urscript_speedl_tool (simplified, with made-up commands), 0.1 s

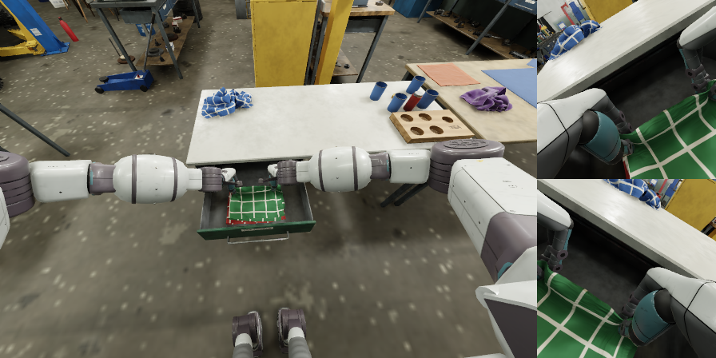R 21 755 457, -7 99 -11, -14 10 99, 0, tips 21 43 153, 30 61 154, 7 61 154. L -168 756 439, 9 99 -10, 3 -10 -99, 0, tips 21 -46 153, 32 -64 155, 6 -62 153. Base. Camera 1443, 0 84 55, 100 0 0

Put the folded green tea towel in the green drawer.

right: speedl(in_tool([-0.002, 0.011, 0.004, -0.11, -0.01, -0.01]), a=5)
right: rq_move(254)
right: set_thumb([-0.016, -0.190, 0.050])
right: set_index([0.008, 0.186, 0.045])
right: set_middle([-0.005, 0.135, 0.025])
left: speedl(in_tool([-0.004, -0.011, 0.003, 0.11, 0.01, 0.01]), a=5)
left: rq_move(255)
left: set_thumb([-0.014, 0.190, 0.060])
left: set_index([0.005, -0.182, 0.050])
left: set_middle([-0.005, -0.135, 0.025])
set_base([0.000, 0.000, 0.00])
